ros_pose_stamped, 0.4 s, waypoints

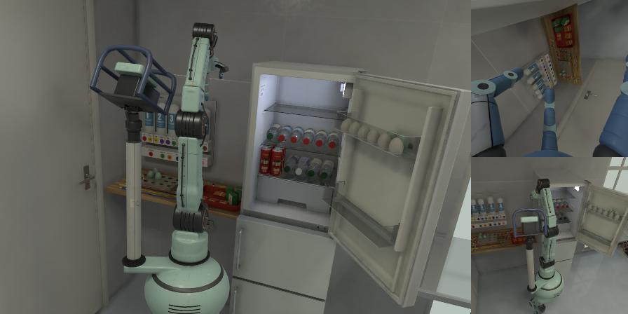R 289 -43 762, 65 -10 -75, -30 88 -38, 100, tips 0 -55 146, 97 56 127, -7 4 146. Base. Camera -1248 -67 925, 95 -7 -31, -5 -100 7
pose: {position: {x: 0.2891, y: -0.0430, z: 0.7624}, orientation: {x: -0.211, y: 0.911, z: -0.131, w: 0.329}}
gripper: {position: 0.1004}
thumb: {thumb_x: 0.0000, thumb_y: -0.0546, thumb_z: 0.1465}
index: {index_x: 0.0969, index_y: 0.0561, index_z: 0.1272}
middle: {middle_x: -0.0069, middle_y: 0.0042, middle_z: 0.1464}
base: {forward: 0.0000, left: 0.0000, turn_left: 0.000}

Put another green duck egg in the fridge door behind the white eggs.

pose: {position: {x: 0.2912, y: -0.0420, z: 0.7620}, orientation: {x: -0.211, y: 0.911, z: -0.132, w: 0.328}}
gripper: {position: 0.1007}
thumb: {thumb_x: 0.0000, thumb_y: -0.0540, thumb_z: 0.1465}
index: {index_x: 0.0976, index_y: 0.0564, index_z: 0.1265}
middle: {middle_x: -0.0067, middle_y: 0.0042, middle_z: 0.1461}
base: {forward: 0.1003, left: 0.0563, turn_left: 0.047}
